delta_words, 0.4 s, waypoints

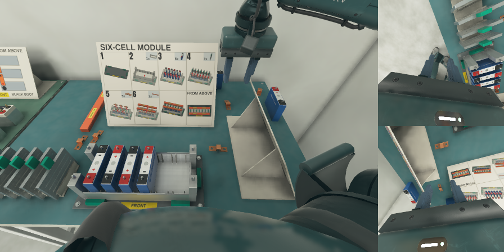R 129 243 403, 0 99 12, -100 0 3, 45. L -405 311 93, 0 100 1, 59 -1 80, 33. Base. Head -24 47. Camera 491, 0 73 68, 100 0 0

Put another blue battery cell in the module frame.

R right 100 down 11 away 62 tipnear 3 cw 1 L right 0 tipaway 0 B500500500 E501500
